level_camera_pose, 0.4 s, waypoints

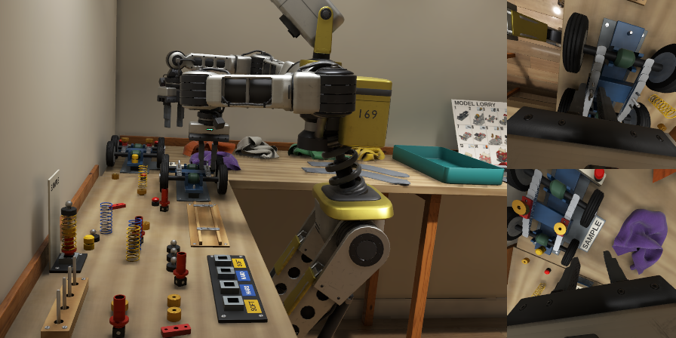R -252 234 1758, 0 100 0, 63 0 77, 44. L -112 309 1475, 0 100 0, -99 0 -16, 21. Base. Camera 384, 1 21 98, 100 -7 0
R437558690500600500563500577044 L472577619500600500401500484021 B500500500

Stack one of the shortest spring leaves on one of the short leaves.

L473568612500600500400500491021
